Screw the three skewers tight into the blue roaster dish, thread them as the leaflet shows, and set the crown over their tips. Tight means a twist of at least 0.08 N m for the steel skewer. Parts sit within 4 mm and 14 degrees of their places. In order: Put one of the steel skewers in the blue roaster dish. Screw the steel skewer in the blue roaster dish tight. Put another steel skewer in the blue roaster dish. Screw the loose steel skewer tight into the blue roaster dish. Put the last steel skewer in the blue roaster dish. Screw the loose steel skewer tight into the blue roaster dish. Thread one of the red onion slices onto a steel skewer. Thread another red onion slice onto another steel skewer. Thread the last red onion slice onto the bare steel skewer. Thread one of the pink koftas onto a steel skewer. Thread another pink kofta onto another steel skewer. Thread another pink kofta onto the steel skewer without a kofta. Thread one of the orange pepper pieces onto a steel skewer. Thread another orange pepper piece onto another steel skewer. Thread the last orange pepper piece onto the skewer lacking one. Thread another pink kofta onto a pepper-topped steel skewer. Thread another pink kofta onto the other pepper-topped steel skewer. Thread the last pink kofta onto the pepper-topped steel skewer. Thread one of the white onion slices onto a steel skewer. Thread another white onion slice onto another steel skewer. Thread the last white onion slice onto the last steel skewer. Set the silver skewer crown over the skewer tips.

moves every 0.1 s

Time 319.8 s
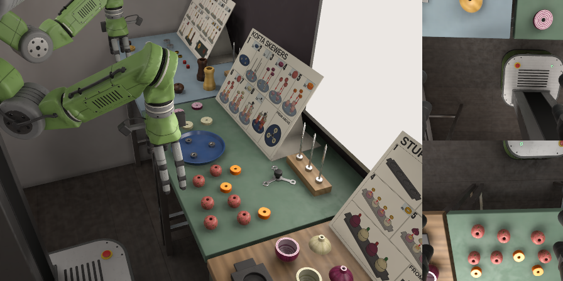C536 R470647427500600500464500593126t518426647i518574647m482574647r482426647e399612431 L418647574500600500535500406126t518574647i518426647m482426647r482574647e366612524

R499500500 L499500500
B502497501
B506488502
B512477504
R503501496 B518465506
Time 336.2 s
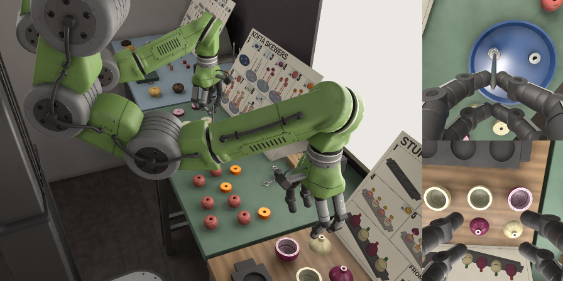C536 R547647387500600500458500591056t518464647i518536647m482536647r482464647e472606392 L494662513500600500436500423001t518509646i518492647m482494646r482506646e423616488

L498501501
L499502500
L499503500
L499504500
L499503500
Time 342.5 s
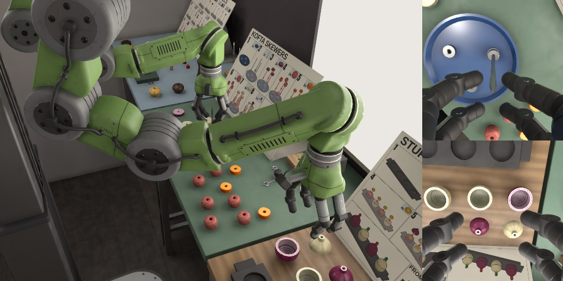C536 R547647387500600500458500591056t518464647i518536647m482536647r482464647e473606392 L497665506499600501599501488017t518516647i518483647m482485646r482516646e422608486

L509499500500441500500m500499500r500501500
L508499502500441500500
L508499504500442500500
L506500506500442500500
L505500508500441500500
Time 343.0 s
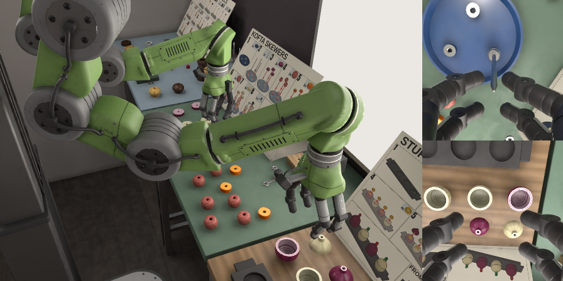C536 R547647387500600500458500591056t518464647i518536647m482536647r482464647e473606392 L501665508499600500558501581016t518516647i518484647m482484647r482516646e428612488

L503500509500441500500e507502504
L502499510501441500500
L499499510501441500500
L497499509500442500500
L495500509500442500500
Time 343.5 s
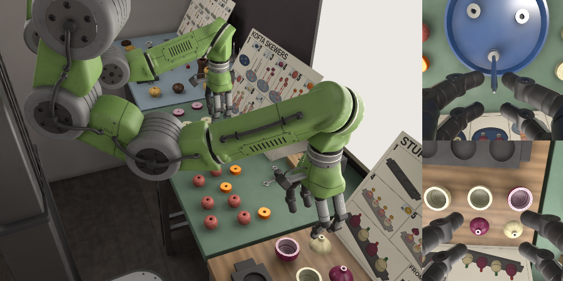C536 R547647387500600500458500591056t518464647i518536647m482536647r482464647e472606392 L502665513499600499457501590016t518516647i518484647m482484647r482516646e430615490

L494500508500441500500
L492499507501441500500
L491499505501441500500
L489500503500441500500
L489500501500441500500
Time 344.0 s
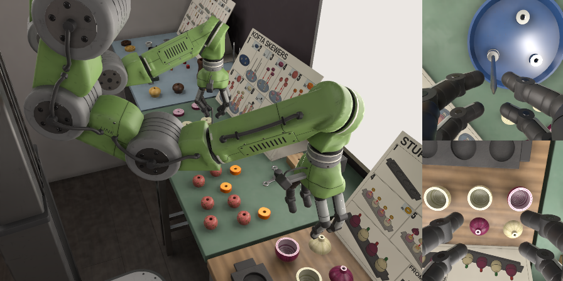C536 R547647387500600500458500591056t518464647i518536647m482536647r482464647e472606392 L498665515500600499400500505016t518516647i518484647m482484647r482516646e427619490

L489500499500441500500
L490499497500441501500
L491499495500443501500
L493500495500451500500
L495500495500462500500
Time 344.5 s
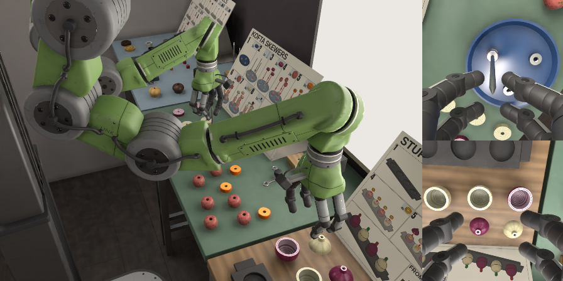C536 R547647387500600500458500591056t518464647i518536647m482536647r482464647e472606392 L494665513500600500440500420016t518516647i518484647m482484647r482516646e424623488

L497500497500478500500
hold
hold
hold
L499497500
L499495500
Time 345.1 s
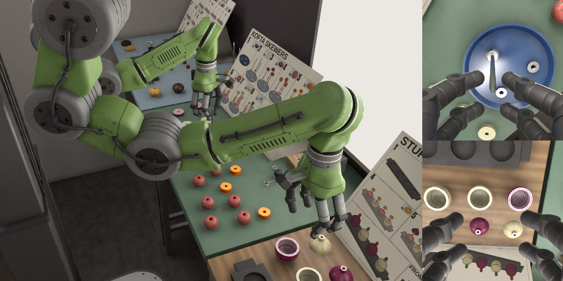C536 R547647387500600500458500591056t518464647i518536647m482536647r482464647e472606392 L493665513500600500451500413016t518516647i518484647m482484647r482516646e423623488

hold
hold
hold
L499500500501500501500t500495500i500505500m500505500r500496500
hold
Lt500495500i500505500m500505500r500495500
